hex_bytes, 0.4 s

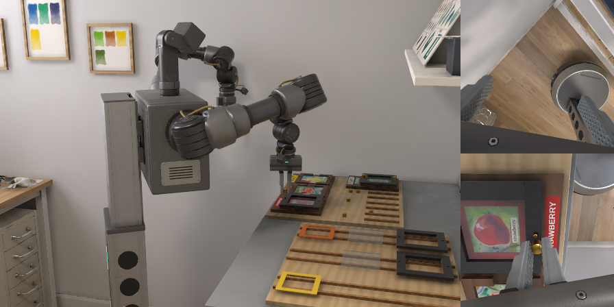R 188 578 1843, 0 100 0, -100 0 6, 13. L -16 419 2287, 0 100 0, 27 0 -96, 110. Base. Camera 650, 0 23 97, 100 1 0

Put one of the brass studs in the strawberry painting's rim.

84D7F5871800800800FF2800800800800800800000800800800
